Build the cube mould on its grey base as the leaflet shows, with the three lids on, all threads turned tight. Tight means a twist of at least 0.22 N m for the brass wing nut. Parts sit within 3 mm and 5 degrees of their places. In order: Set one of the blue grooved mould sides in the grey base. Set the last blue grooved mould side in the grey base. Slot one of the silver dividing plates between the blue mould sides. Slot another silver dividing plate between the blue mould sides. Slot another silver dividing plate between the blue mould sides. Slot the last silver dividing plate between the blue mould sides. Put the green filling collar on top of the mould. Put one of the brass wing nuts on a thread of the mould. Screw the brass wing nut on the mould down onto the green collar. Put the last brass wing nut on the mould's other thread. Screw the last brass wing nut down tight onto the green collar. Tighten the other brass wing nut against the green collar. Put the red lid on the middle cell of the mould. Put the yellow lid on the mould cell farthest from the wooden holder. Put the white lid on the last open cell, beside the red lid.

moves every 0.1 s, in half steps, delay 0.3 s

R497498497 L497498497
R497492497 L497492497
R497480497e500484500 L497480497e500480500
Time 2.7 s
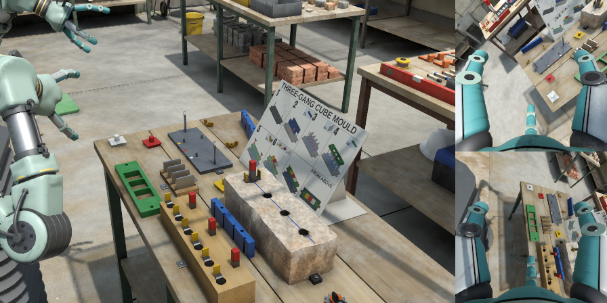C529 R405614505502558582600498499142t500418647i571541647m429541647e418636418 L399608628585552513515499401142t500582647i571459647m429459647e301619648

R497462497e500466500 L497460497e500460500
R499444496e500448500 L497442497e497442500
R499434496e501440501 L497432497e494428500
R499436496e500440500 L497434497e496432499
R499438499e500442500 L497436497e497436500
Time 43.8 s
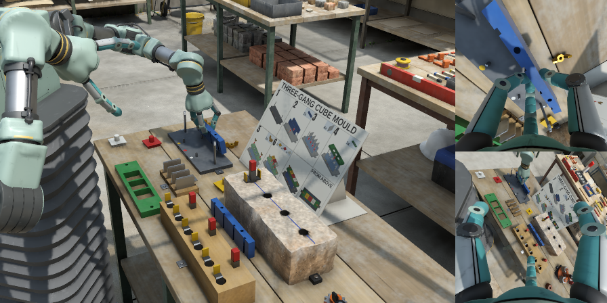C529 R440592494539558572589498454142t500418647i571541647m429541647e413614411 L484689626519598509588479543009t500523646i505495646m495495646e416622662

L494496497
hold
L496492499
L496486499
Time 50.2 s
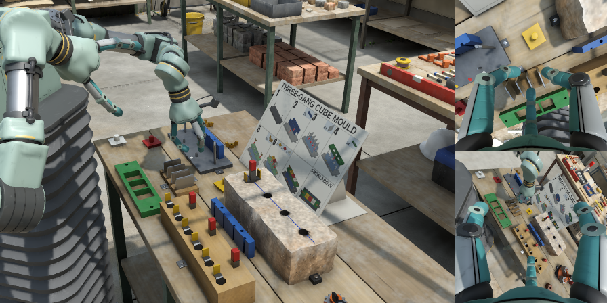C529 R440592494538558572589498454142t500418647i571541647m429541647e413614411 L479673565525597496544485411042t500528646i525486646m475485646e448623638

L538500389528608495500
L543502383533608499500
L553506377538606502500
L561510370544600505500
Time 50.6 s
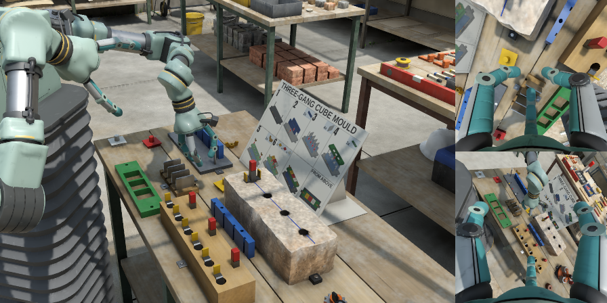C529 R440592494539558572589498454142t500418647i571541647m429541647e413614411 L484673547526596493482497402042t500528646i525486646m475485646e459618624

L568516371542584506500
L569522381537566506500
L558528405524544505500
L547536430514526503500
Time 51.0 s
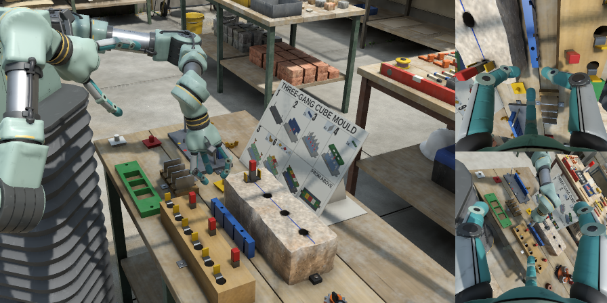C529 R440592494539558572589498454142t500418647i571541647m429541647e413614411 L493675527521598501429516431042t500528646i525486646m475485646e469610600

L529540461507512502500
L513544485e487540460
L503532497
L500518503
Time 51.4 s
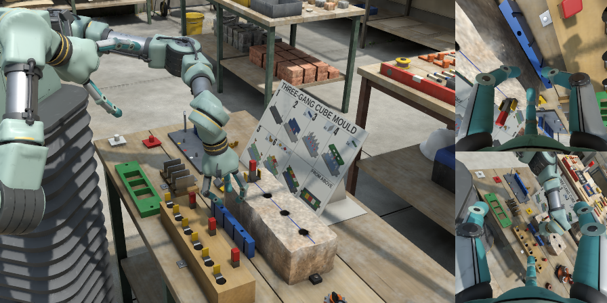C529 R440592493539558572589498454142t500418647i571541647m429541647e413614411 L503680510519598510414522455042t500528646i525486646m475485646e471607572

L499504501
hold
hold
hold
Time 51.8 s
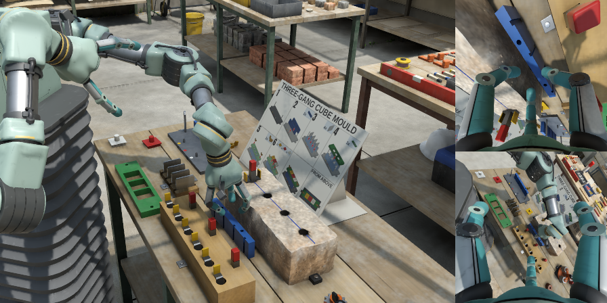C529 R440592494538558572589498454142t500418647i571541647m429541647e413614411 L504686509519598511413522456042t500528646i525486646m475485646e469612567

hold
hold
L499498504
L498498507
hold
L498498507
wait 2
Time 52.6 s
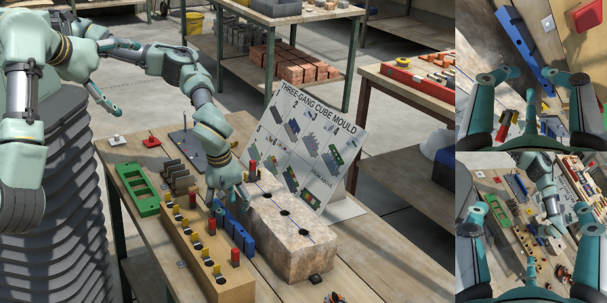C529 R440592493539558572589498454142t500418647i571541647m429541647e413614411 L504686509519598511413522455042t500528646i525486646m475485646e469612568

hold
L499498501t500498500i497501500m503502500
L499502501t500496499i494503498m505503498
L500508500499500499500t500501500i499500500m500500501
L500510500t500497500i495503499m504503499
L501512501t500489496i486508494m514508494
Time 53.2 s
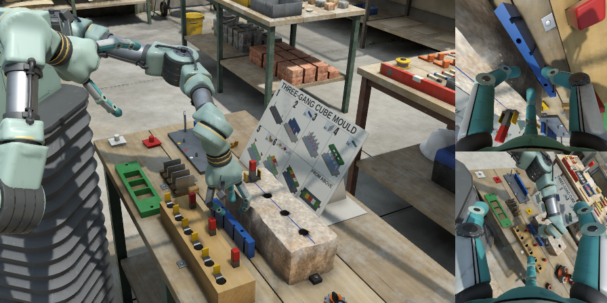C529 R440592494539558572589498454142t500418647i571541647m429541647e413614411 L504686510519598511413522455041t500528646i525486646m475485646e469612568

L501512501t500499500i499501500m502501500
L500512503t500503501i505497502m496498502
L500512500499502499500t500506503
L500512500
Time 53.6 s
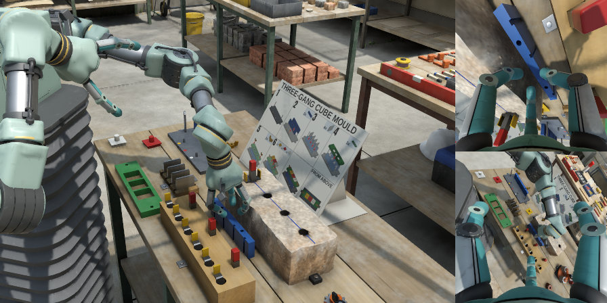C529 R440592494539558572589498454142t500418647i571541647m429541647e413614411 L505688509520597510413522455027t500523645i517490644m482489644e469613568

L499512501
L500512503
L499510504
L500512503
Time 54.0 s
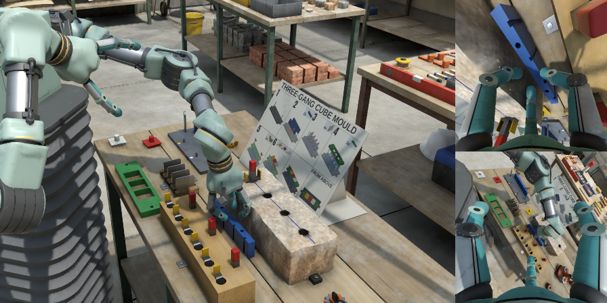C529 R440592493539558572589498454142t500418647i571541647m429541647e413614411 L505691509520597510413522456035t500526647i522487646m478488646e468615567

L497512503
L497512503
L497512503
hold
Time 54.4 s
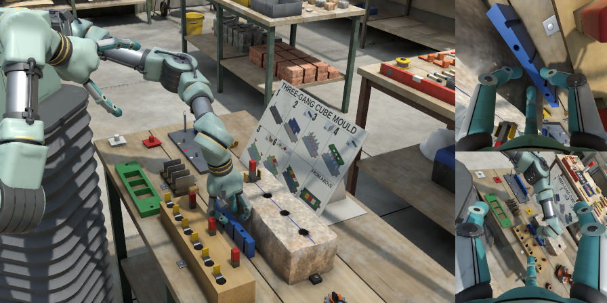C529 R440592494539558572589498454142t500418647i571541647m429541647e413614411 L505693509520597510413523456036t500526647i522487646m478487646e468617567

L499504501
hold
hold
hold
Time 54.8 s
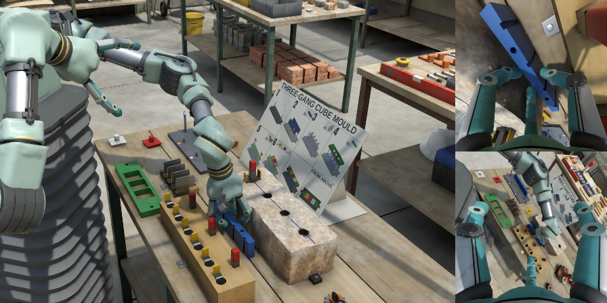C529 R440592494539558572589498454142t500418647i571541647m429541647e413614411 L505696509520597510413523456036t500526647i522487646m478487646e467618567

Lt500495500i496502500m504502500
hold
Lt500494500i496502500
Lt500497500i496503500m504502500
Lt500500499i496503500
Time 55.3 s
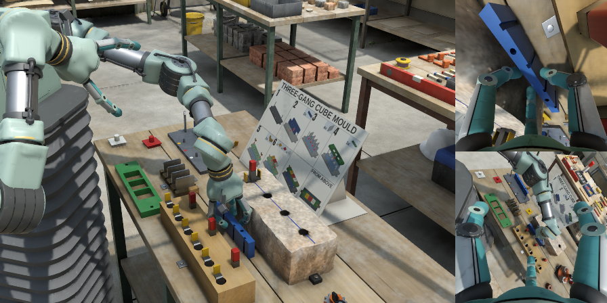C529 R440592493539558572589498454142t500418647i571541647m429541647e413614411 L505696509520597510413523456034t500525647i522487646m478488646e467618566

Lt500500499i496503500m504503500
Li495503500m504503500
Li495504500m505503500
Li495504500m505504500
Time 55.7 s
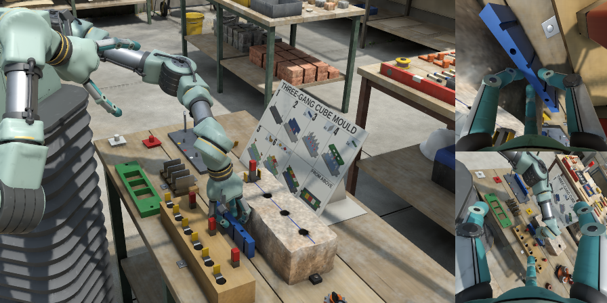C529 R440592493539558572589498454142t500418647i571541647m429541647e413614411 L505696509520597510413523456026t500522647i517489647m483489647e467618566

L497496503t500499500i494505499m506504499
Li493505499m506505499
Li493505499m506505499
Li493505498m506505499
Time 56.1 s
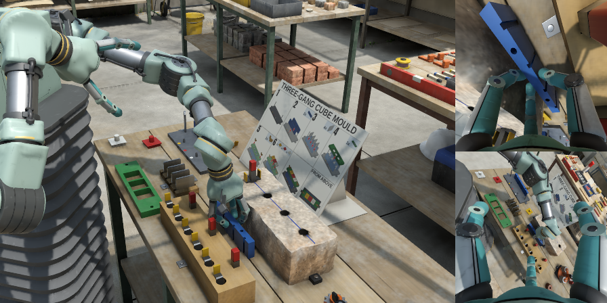C529 R440592494539558572589498454142t500418647i571541647m429541647e413614411 L505696509520597510413523456021t500523647i513491648m487491648e467618566

Li494505498m506505499
Lt500491497i490508494m510507494
Lt500481491i479514484m520513484
Lt500472485i471519473m529518473
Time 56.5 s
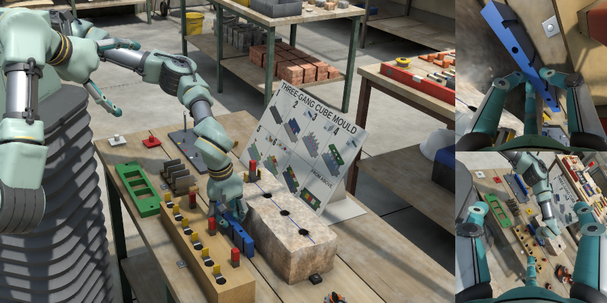C529 R440592494539558572589498454142t500418647i571541647m429541647e413614411 L505696509520597510413523456015t500524648i508494648m491494648e467618566

Lt500471484i470519472m528518473
Lt500472485m528518474
Li472518474
hold
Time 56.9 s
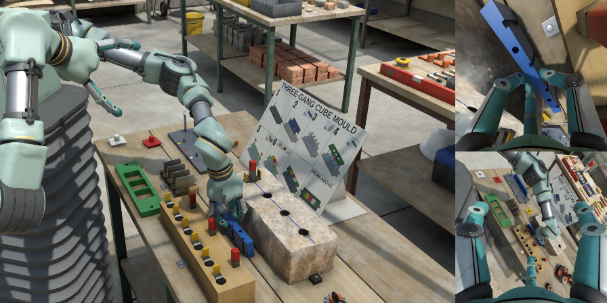C529 R440592493539558572589498454142t500418647i571541647m429541647e413614411 L505696509520597510413522456009t500523647i505495646m495495646e467618566

hold
L497476503
L496452504499498499500
L487420512496494499500
L473398526489486497500
L448390553477468497500e518458608
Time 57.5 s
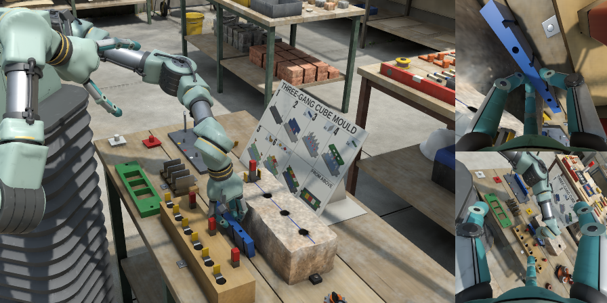C529 R440592494539558572589498454142t500418647i571541647m429541647e413614411 L505696509520597510413522456009t500523647i505495646m495495646e467618567

L431394578468450495500
L416410600460428496500
L412426613456412498500
L413442617456400501500
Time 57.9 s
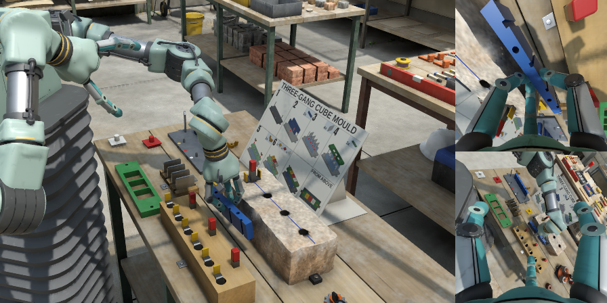C529 R440592493538557572589498454142t500418647i571541647m429541647e413614411 L502682512521597506417521449009t500523647i505495646m495495646e470610576

L420454616460396502500
L429466610466394505500e452536618
L437474608473392509500
L446480605478390515500
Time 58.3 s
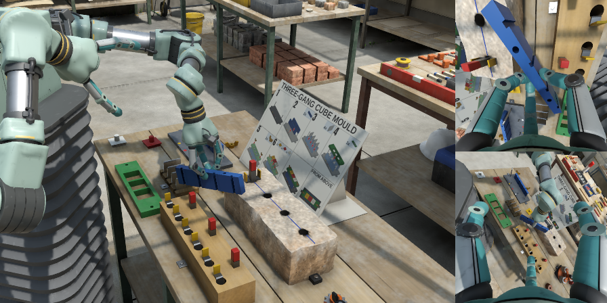C529 R440592494538558572589498454142t500418647i571541647m429541647e413614411 L488669529524597493450506414009t500523647i505495646m495495646e468610604

L453484604483390519500
L457488605485392522500
L461492607488392522500
L465494611491390522500
